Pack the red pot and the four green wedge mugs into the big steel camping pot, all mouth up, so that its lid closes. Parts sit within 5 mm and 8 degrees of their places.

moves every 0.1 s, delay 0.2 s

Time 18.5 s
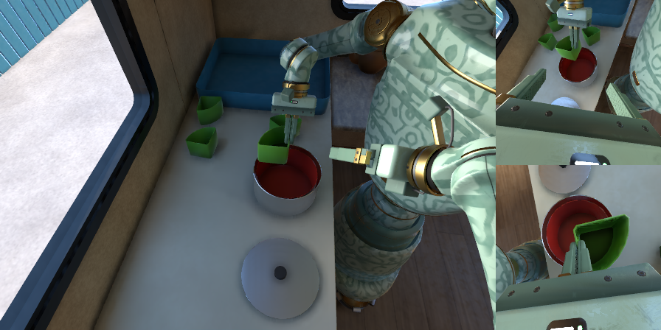C553 R524645378491587452401499517002e541630467 L550602331468567567593537507110e593610244

hold
R500500500
R502503498
R502507496501499501500
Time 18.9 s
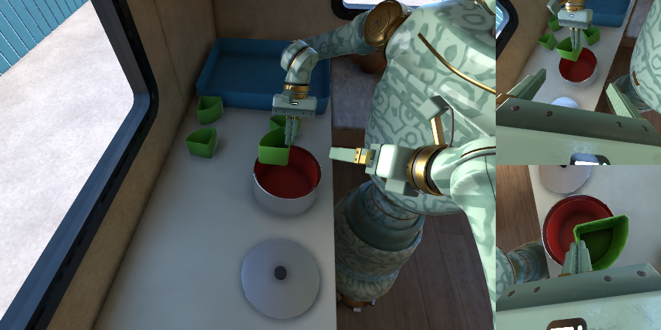C553 R524645378491587452401499517002e541630467 L550602331468567567593537507110e593610244

R501513497
R501519499
R501522500
R500523500500501500500
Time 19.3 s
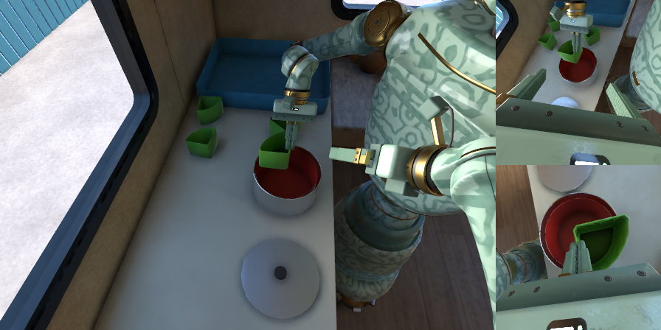C553 R525651376491588453401498516002e543632467 L550602331468567567593537507110e593610244

R499527500
R498531501
R499528501
R500522501
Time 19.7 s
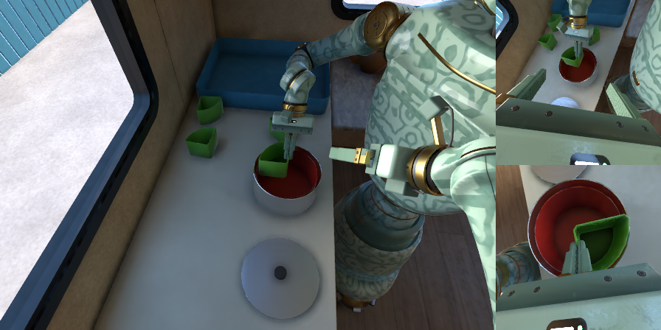C553 R524663377491588453401498516002e549636469 L550602331468567567593537507110e593610244

R500518500e511508500
R500513500
R500507501
hold
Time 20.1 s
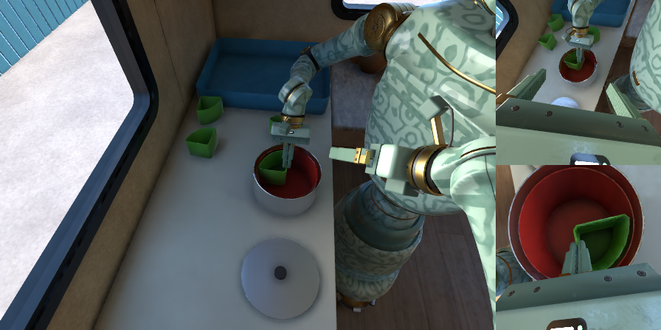C553 R524672377491588453401498516002e553639469 L550602331468567567593537507110e593610244

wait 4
R500499500
hold
R500499500
hold
hold
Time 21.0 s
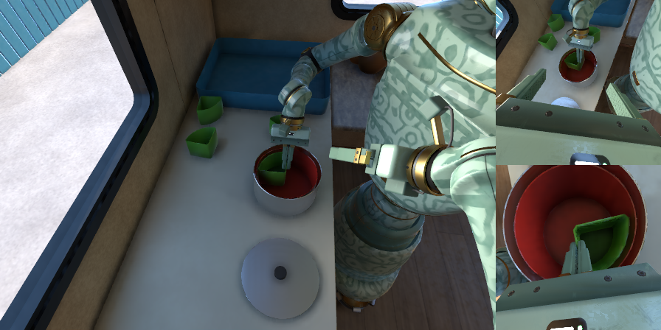C553 R524672377491588453401498516002e554639469 L550602331468567567593537507110e593610244

R501499500500500500513
hold
hold
R500500500
hold
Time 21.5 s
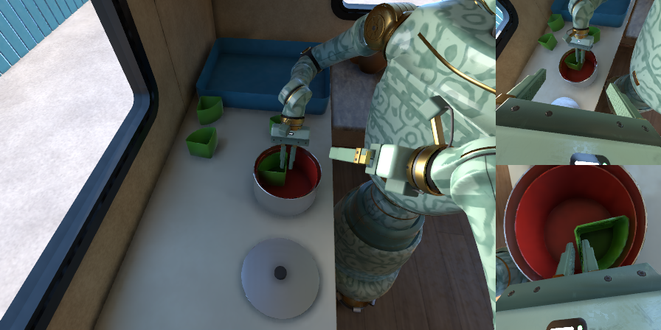C553 R524672377491588453401498516015e554639469 L550602331468567567593537507110e593610244

hold
R500487500
R500474500
R500470501500503500500
R497471502500507500500
R489475504500512500500
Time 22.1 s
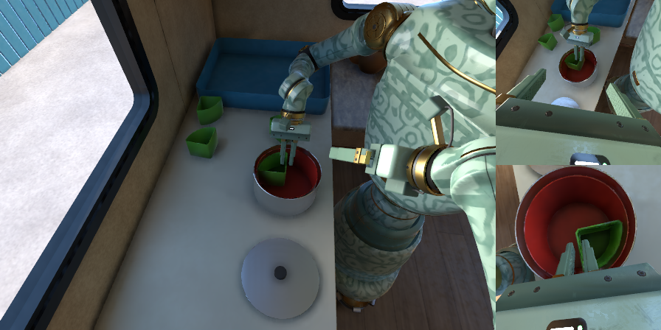C553 R524663377489588453402498518015e549636469 L550602331468567567593537507110e593610244

R480479506500516500500
R473486508499518500500e491492500
R469492509499518500503e492490503
R468496510500518500500e491487504
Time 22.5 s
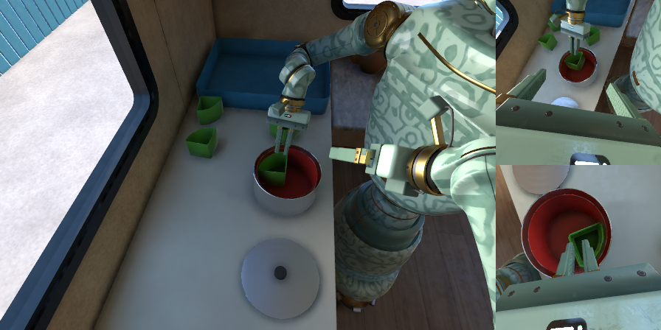C553 R516654379479587456408498539015e545633468 L550602331468567567593537507110e593610244

R468499510500519500500e492489502
R468501510500519500500e492489502
R469502510500518500500e491487502
R469502510500518501500e490486501
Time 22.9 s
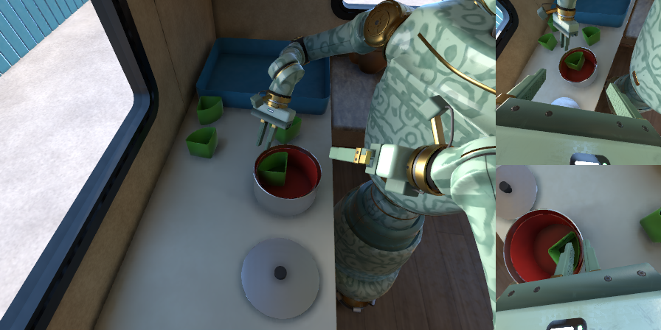C553 R502654384468587463423499563018e541628470 L550602331468567567593537507110e593610244

R469502511500519501503e491491498
R469502510500519500500e491494496
R469503510500518500500e489489496
R469502510500518501500e486483497
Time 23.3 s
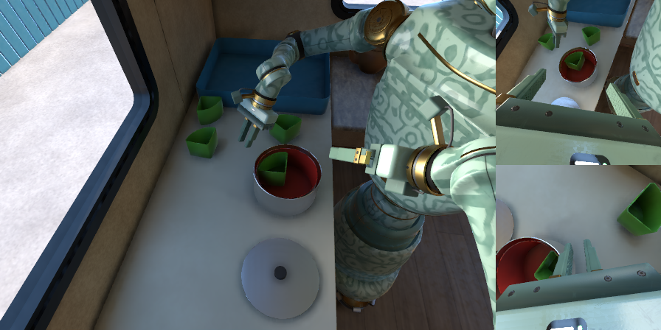C553 R488655389458587473443498582021e537623469 L550602331468567567593537507110e593610244

R469502511500519501500e485481497
R470502511500519500500e485482495
R470502510500518500504e486483493
R470503510500518500500e487485491
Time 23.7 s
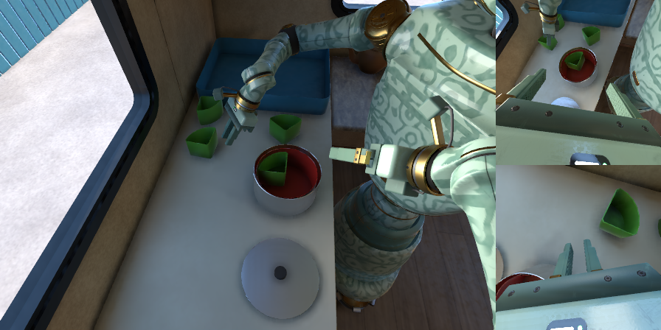C553 R475656394452587486469498595021e531616467 L550602331468567567593537507110e593610244

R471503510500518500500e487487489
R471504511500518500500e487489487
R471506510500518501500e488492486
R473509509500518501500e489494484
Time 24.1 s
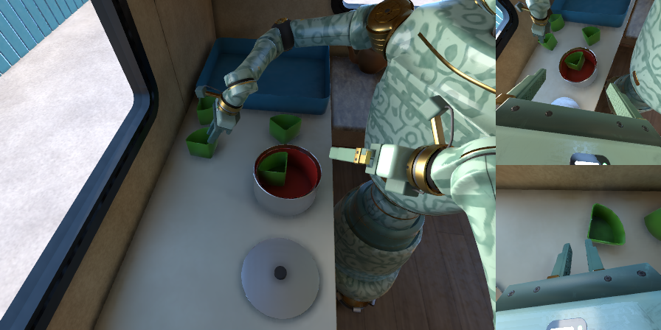C553 R462658400450587499496498600025e525610462 L550602331468567567593537507110e593610244

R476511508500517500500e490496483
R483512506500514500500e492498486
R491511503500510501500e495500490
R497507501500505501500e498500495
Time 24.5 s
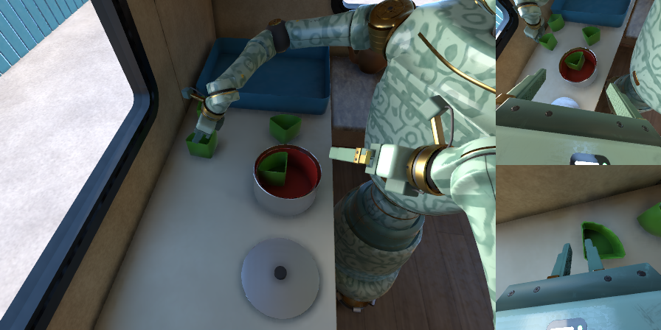C553 R451663404451586511520499598025e520608455 L550603331468567567593537507110e593610244

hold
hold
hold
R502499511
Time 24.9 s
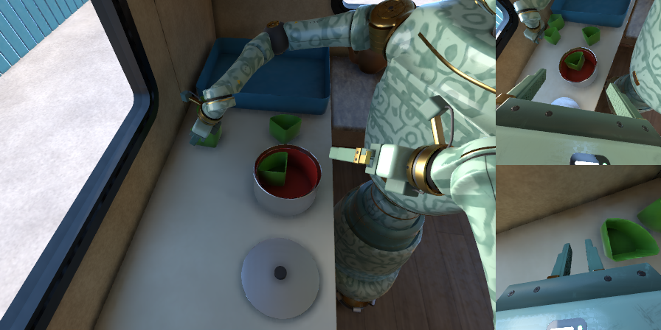C553 R450664404450586514525499597025e520608454 L550602331468567567593537507110e593610244

R504499523e506491519
R506501532e510489526
R506505533500500499500
R504514522
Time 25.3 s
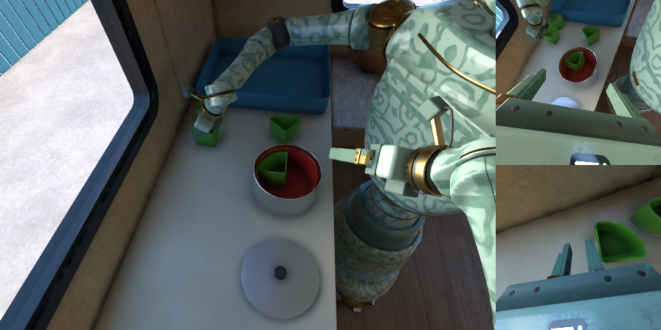C553 R452665412450586514525499597025e522606461 L550602331468567567593537507110e593610244

R502521509
R501519501
R500513499
R501507500
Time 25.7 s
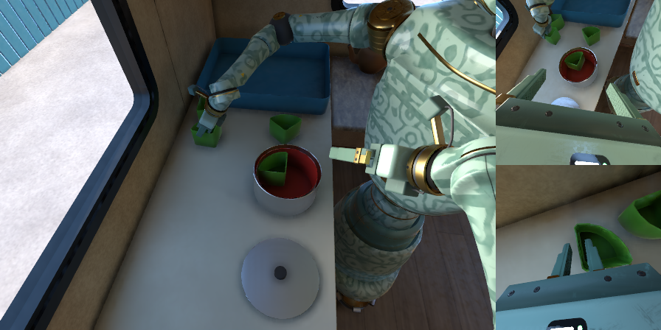C553 R453672418451586514525499597025e525608464 L550602331468567567593537507110e593610244

R501503501
hold
R500500500
R500499500499500500475
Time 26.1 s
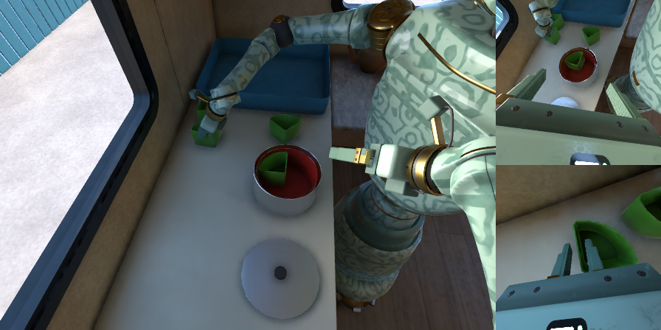C553 R453674418451586514524498597025e525609464 L550602331468567567593537507110e593610244

hold
hold
hold
hold
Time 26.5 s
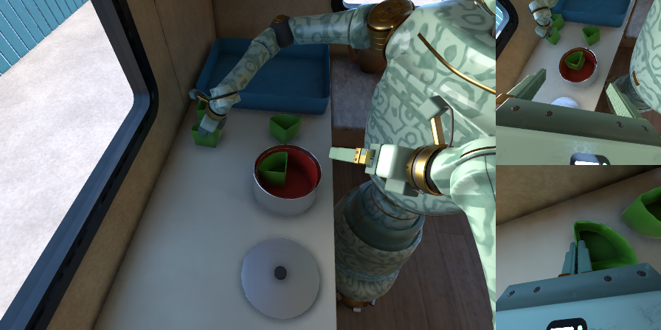C553 R453674418451586513524499597002e525609464 L550602331468567567593537507110e593610244

R500494500
R500488500
R501483500
R501481500
R501483500
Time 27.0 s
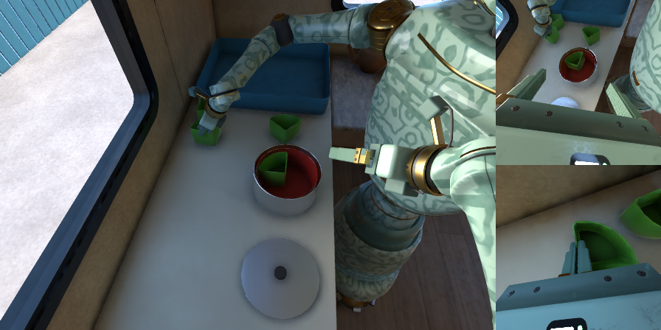C553 R453670418451586513525499597002e525607465 L550602331468567567593537507110e593610244

R500485500
hold
R500497500
hold
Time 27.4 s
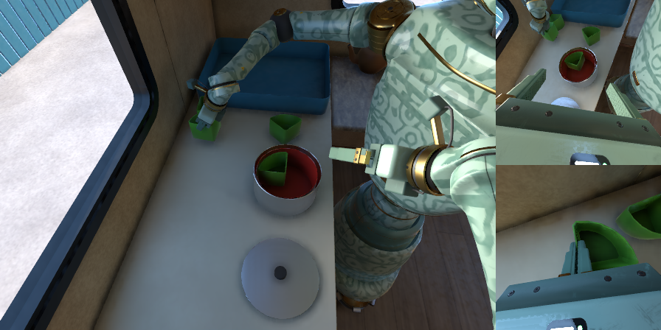C553 R453664418451586513525499597002e525605466 L550602331468567567593537507110e593610244

hold
R503490498501496500500
R506481495501490500500
R513476489500486500500
R519476483500483500500
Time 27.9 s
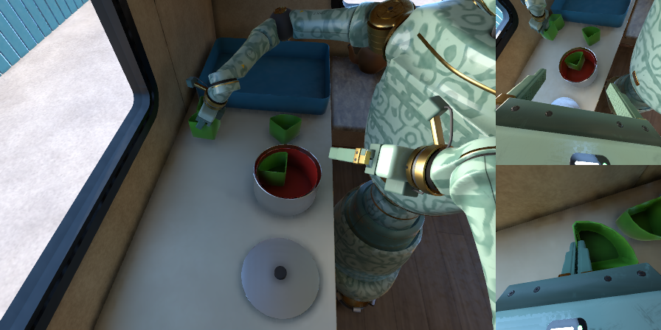C553 R454660417451586510518499598002e526603467 L550602331468567567593537507110e593610244

R524478479500482500500
R527482477500482500500
R529485476500482500500
R529488476500482499500
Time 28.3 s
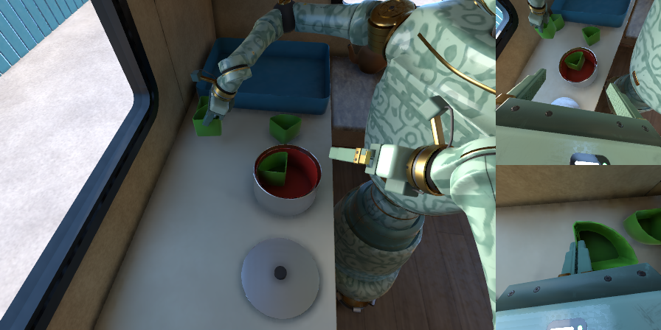C553 R464651408449586497492499600002e528599471 L550602331468567567593537507110e593610244

R530489475500481499500
R530490475500481500500
R530490475500482500500
R530490475500482500500
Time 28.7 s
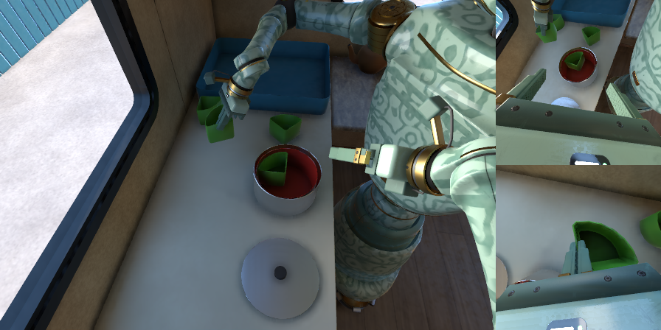C553 R476646397453587484465498594002e529598472 L550602331468567567593537507110e593610244

R530490475500482500500
R531491475500481499500e495495494
R531491475501481499500
R530490476500482500500
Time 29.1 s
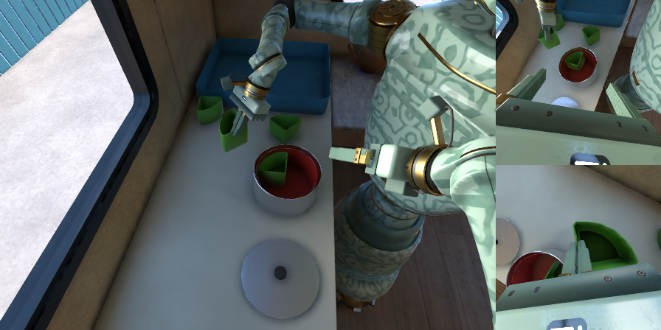C553 R489642385459587472441498581002e527597470 L550602331468567567593537507110e593610244

R531490476500482500500
R531490476500482500500
R531491476500482499500
R531493476500482499500
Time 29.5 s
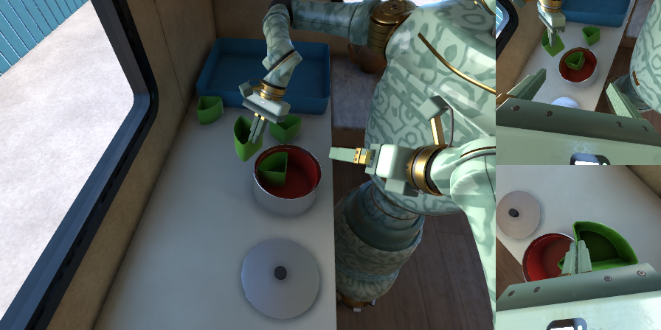C553 R502638374468587462421498562002e524596466 L550602331468567567593537507110e593610244

R531497475500481500500
R531501476500481500500
R529508478500482499500
R524515481500484499500
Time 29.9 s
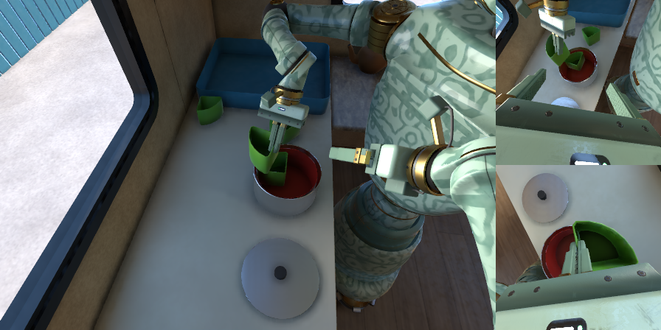C553 R515637363480587456407498538002e519597458 L550602331468567567593537507110e593610244

R515518488500487500500
R507516494499490500500
R502510499499495500500
hold
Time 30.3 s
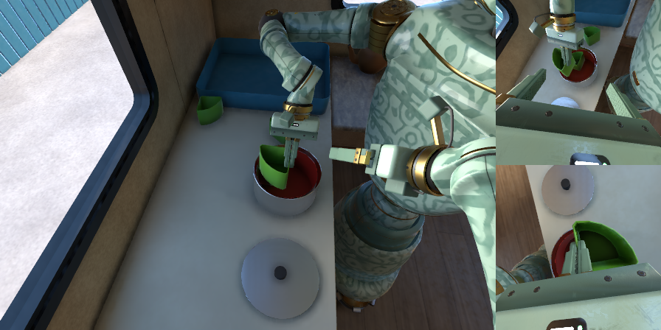C553 R521644356490588453402499518002e517601454 L550602331468567567593537507110e593610244

hold
hold
R499503500500499500500
R498508501500499499500
R499512501
